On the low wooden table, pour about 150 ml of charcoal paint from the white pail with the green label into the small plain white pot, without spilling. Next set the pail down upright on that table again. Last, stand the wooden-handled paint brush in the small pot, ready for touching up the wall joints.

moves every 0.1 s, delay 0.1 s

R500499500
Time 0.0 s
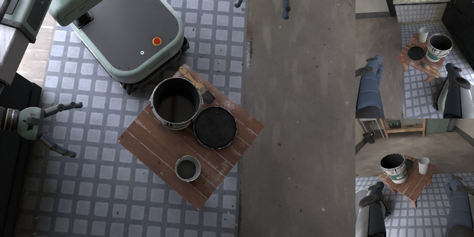C579 R429713282585552494493500400126t500425646i512574647m488574647e383682310 L569700375481562424403502526126t500575645i512426647m488426647e559667432

R500502500 L500502500
R500508500e500509500 L500508500e500509500
R500518500e500519500 L500517500e500518500
R500527500e500528500 L500527500e500528500
R501533500e500533500 L500533500e500533500
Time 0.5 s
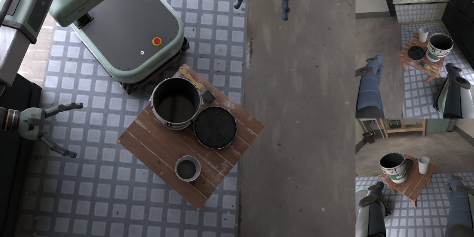C579 R429717282585552494493500400126t500425646i512574647m488574647e383687310 L569703375481562424403502526126t500575645i512426647m488426647e559671432

R501534500e500533500 L501534500e500534500
R501532500e500532500 L501532500e500532500
R500530500e500530500 L501530500e500531500
R500525500e500526500 L500526500e500527500
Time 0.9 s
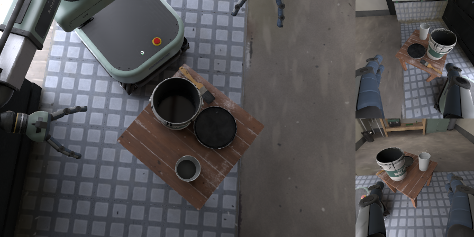C579 R429727282585552494493500400126t500425646i512574647m488574647e383695310 L569713375481562423403502526126t500575645i512426647m488426647e559680432

R500517500e500519500 L500518500e500520500
hold
hold
hold
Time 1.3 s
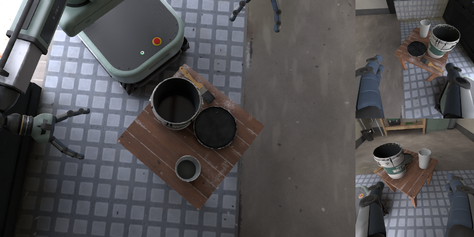C579 R429733282585552494493500400126t500425646i512574647m488574647e383702310 L569720375481562424403502526126t500575645i512426647m488426647e559687432

hold
R508504505500499498500 L493507495498502502500
R517508510500497496500 L484514489495505503500
R529513517500495494500 L473524481492508505500
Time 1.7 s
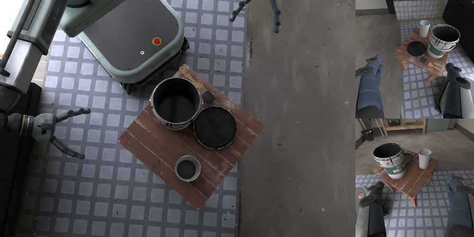C579 R431734283586551495494501400126t500425646i512574647m488574647e385704310 L568721373479560423404501527126t500575645i512426647m488426647e558689431

R537517521500493492500 L466531476490510506500
R544521525501492490500 L460536471489511507500
R549524527501491488500 L456540468488511508500
R551526529501490487500 L454542467488512508500
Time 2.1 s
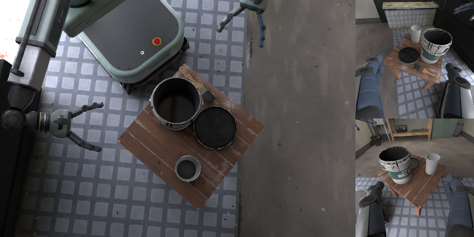C579 R444740291591542503502501400126t500425646i512574647m488574647e393713314 L556732364466549420408499538126t500575645i512426647m488426647e555703426

R551528529501490487500 L453544466487513508500
R551529528501490487500 L454545466486514508500
R549530527501490487500 L455545466485514508500
R545529525500491488500 L460542468486514507500
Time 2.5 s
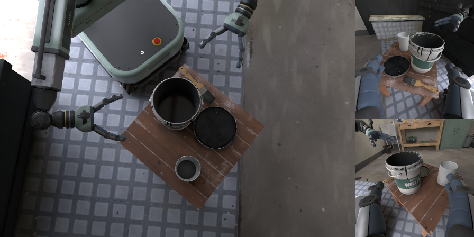C579 R458748299595530512512502401126t500425646i512574647m488574647e401723316 L542744354453535419413498550126t500575645i512426647m488426647e552716419

R539527521500492490500 L466539472488513507500
R530523516500494493500 L475532478490511506500
R522518511500496495500 L482525484493509505500
R513512506 L489516491496506503500
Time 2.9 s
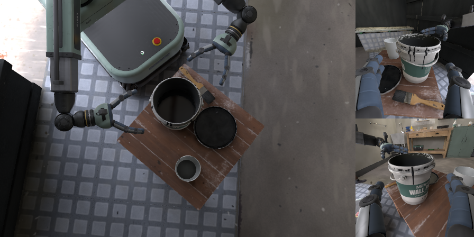C579 R470757306596519520521500402126t500425646i512574647m488574647e411736318 L532756345440520423421500562126t500575645i512426647m488426647e550734409

R506506503
hold
hold
hold
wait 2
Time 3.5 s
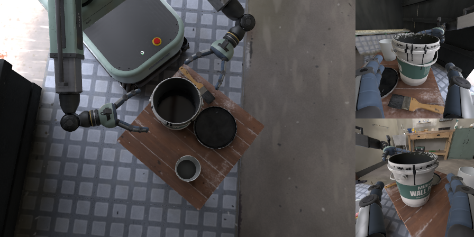C579 R472759307596517522522500402126t500425646i512574647m488574647e413740318 L530759344436517425424500565126t500575645i512426647m488426647e551740405

R500498500 L501498500
hold
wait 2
R504507501 L497508497
R507516502 L494517493
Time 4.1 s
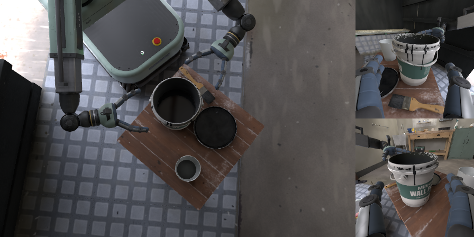C579 R472759307596517521522500402126t500425646i512574647m488574647e413740318 L530758344436517425424500565126t500575645i512426647m488426647e551739405

R513527503 L490529488
R516534504 L486536485
R520538505 L483539482
R523539505 L480539480
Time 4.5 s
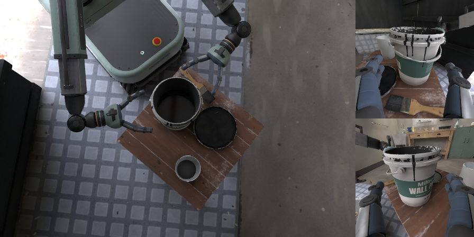C579 R477769309596517522522500402126t500425646i512574647m488574647e417748318 L526769339436517425424500565126t500575645i512426647m488426647e548748401

R527536506 L477536476
R529532507500500500500 L476532473
R529525507 L476524474
R527518507 L478516476
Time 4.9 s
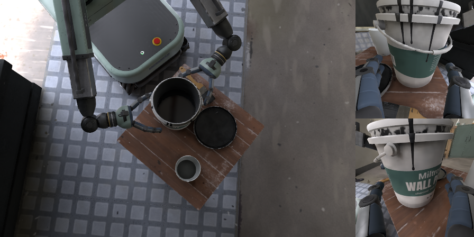C579 R485779310596517522522500402126t500425646i512574647m488574647e422756319 L520779332436517425424500565126t500575645i512426647m488426647e545756396

R523510505 L482509481
R518505505 L486504485
R515502505 L488501489
R514500506 L488500491
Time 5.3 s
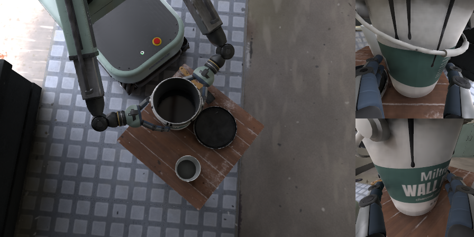C579 R492782313596517522522500402126t500425645i512574647m488574647e430760321 L514782325436517425424500565126t500575645i512426647m488426647e539760389

R514500507 L487499492
R514499508 L486499492
R514499508t500502501 L485499492t500498501i500504502
R514499508i500494502 L485499492t500496502i500507503
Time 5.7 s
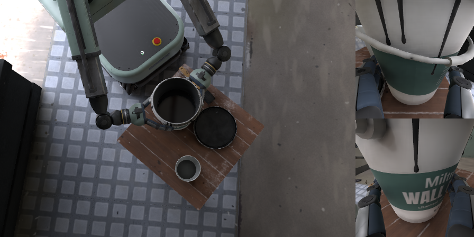C579 R495783314596517521522500402126t500422644i512579644m488577645e432760322 L511782324437517425423500564126t500579644i512420644m488423645e537760388

R514499508t500505502i500492504m500496502 L485499492t500494503i500509504m500505502
Ri500490505m500494503 Li500511505m500506503
Rt500510504i500488505 Lt500489504i500513505m500508503
R511499507t500512505i500487505m500492503 Lt500487505i500514505m500508503
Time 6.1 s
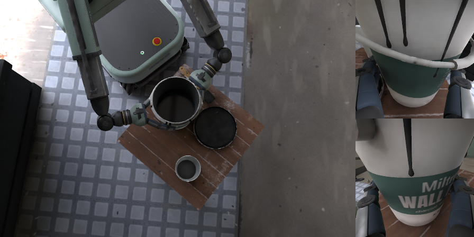C579 R496782314595517525526500403126t500417642i512579645m488577646e433760321 L510782323434517427426500567126t500583642i512421645m488423645e538760386

Rt500514506i500487505m500492503 Lt500485506i500513505m500508503
Rt500516507 Lt500483507i500513505m500508503
R511499507t500517507i500487504m500492502 L488499494t500481507i500514505
R512499508t500519508i500486505m500492503 L487499493t500480508m500509503
R513498508t500521508i500485505 L486498493t500478508i500515505
R513495508t500522508m500492503 L486495493t500476509i500516506m500510504
R513489508t500524508i500484505m500491503 L486488493t500475509i500517506
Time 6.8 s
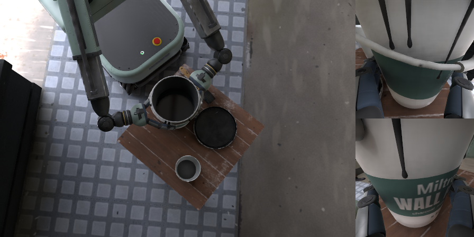C579 R496782315595517526526500404126t500418642i512578645m488576646e433760320 L510782323433517428427500568126t500583642i512422645m488424645e538760385

R513480508t500525508i500483506 L486480493499495500500t500473509i500518506
R513473508t500526509m500490504 L486473493m500511504
R513470507t500527509i500482506m500489504 L487470493t500472510i500520507m500512505
R513473507t500528509i500480507 L487473493t500471510i500521507
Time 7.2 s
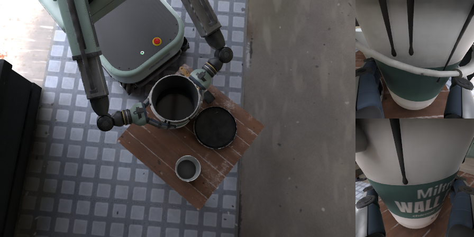C579 R496778315595518527527500404126t500418642i512578645m488577645e433757320 L510778323432518428427500569126t500583642i512422645m488423645e538757385

R513478507t500529510i500479507m500488504 L487478493i500522507m500513505
R513484507 L487484493t500470510m500514505
Rt500530510i500478507m500487504 Li500524508m500515505
Rt500531510i500477508m500487505 Lt500469510
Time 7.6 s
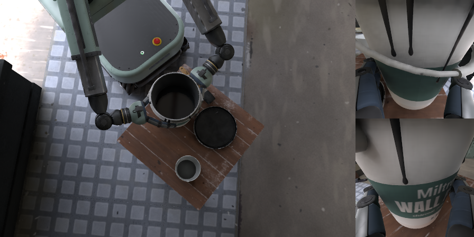C579 R496773315595518527527500404126t500418642i512578645m488576645e433751321 L510772323432518428427500569126t500582642i512422645m488423646e538751386

Ri500476508m500486505 Li500525508m500516505
Rt500532510i500475508 Lt500468511i500526508
Ri500474508m500485505 L486495493i500527508m500517505
R512493508t500533511i500473508 L486494493t500467511i500528508m500517505
R511485508i500472508m500484506 L485486493i500529508m500518505
R510475509500506500500t500534511 L483476494500494501500
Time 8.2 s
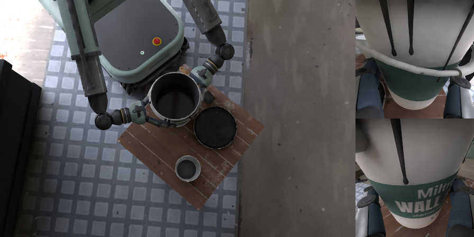C579 R496772315595518527527500404126t500418643i512578645m488577645e433750321 L510772323432518428427500569126t500582642i512422645m488424646e538750386

R505464509503506501500i500471508m500483506 L478464494503494502500i500530508m500518506
R499456508507506504500i500470508m500482506 L473456494507494504500i500531508m500519506
R496457502513506507500i500469509 L469457488512494507500i500532508
R495462495517506510500i500468509m500481506 L469462481517494510500m500520506
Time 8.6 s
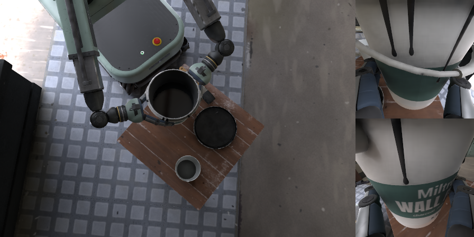C579 R494763315594519528527505404126t500418643i512578645m488577646e432744321 L507763323432519429427495568126t500583642i512422645m488424646e536744386

R498470486520506511500i500467508 L471471472520494512500i500533508
R501477480521506512500i500466508m500480506 L474477465522495512500i500534508m500520506
R505482474522506513500i500465508 L477482460522495512500t500466511m500521506
R507486470521506513500i500465508m500479506 L480486456522495512500i500535508
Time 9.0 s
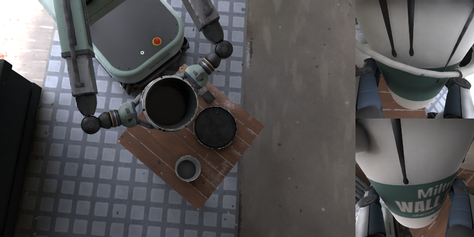C579 R489754307591526533524532408126t500418643i512578645m488576646e429732311 L502754315429526435430468564126t500583642i512423645m488424646e533732376

R510489466521506513500i500464508 L483489452522494511500i500536508
R513492463520505513500t500535511i500463508 L486492450521495511500m500522507
R516495464519505513500m500478506 L488495450520495509500i500537508
R518497466517505513500i500462508 L490497453519495508500t500466511i500538508m500523507
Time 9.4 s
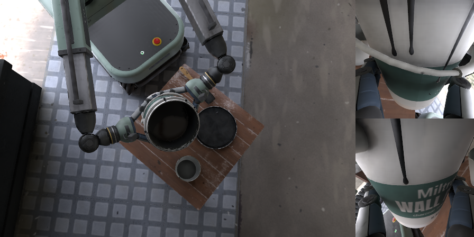C579 R488753296588529538519553417126t500418643i512578645m488576646e430730299 L502753304425529440435447555126t500582642i512422645m488424646e535730364

R518500473514505512500i500461508m500477506 L491500459517495507500i500539508
R519501480511504511500i500460508 L491501466515496505500m500524507
R518502488508504509500m500476506 L490502474512496503500i500540508
R518501494506504507500i500459508 L490501481509496501500i500541508m500525507
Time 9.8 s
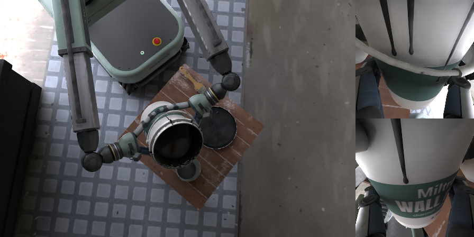C579 R490755284584531544512569428126t500418643i512578645m488576646e434731282 L504755292422531446442431544126t500582642i512423645m488424646e540730347

R516499500503504506500i500458508 L488499487
Rm500475507 L487497491i500542508m500526507
Ri500457508 Li500543508
hold
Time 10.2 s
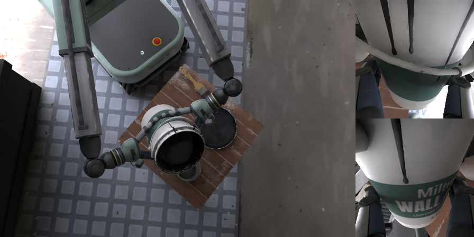C579 R491756282584531544510572431126t500418643i512578645m488576646e435732280 L505755290422531447443429541126t500582642i512423645m488424646e541731345

Rm500474507 Li500544508m500527507
Ri500456508 Lt500465511i500545508
Rm500473507 Lm500528507
hold
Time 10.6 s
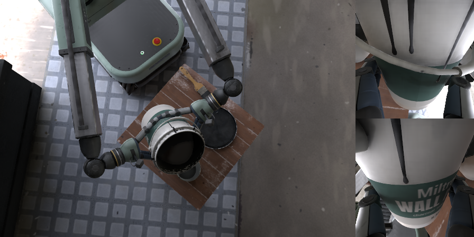C579 R491756282584531544510572431126t500418643i512577645m488576646e435732280 L505755290422531446443429541126t500583642i512423645m488424646e541731345

Ri500455508 Li500546508
Rm500472507 Lm500529507
R513497509499503505500 L485497496503496498500
R513499511500502506500i500454508 L485499498504496499500i500547507
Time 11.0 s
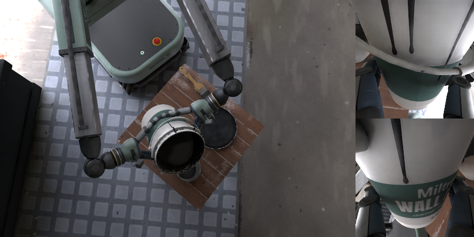C579 R491756282584531544510572431126t500418643i512577645m488576646e435732280 L505755290422531446443429541126t500583642i512423645m488424646e541731345

R513499511502502507500t500536511m500471507 L485499498506496500500
R513497510504502508500 L485497497508496501500m500530506
R513495509505503508500i500453507 L485494496509497501500i500547507
R513493508505503508500m500470507 L485492495510497501500i500548507
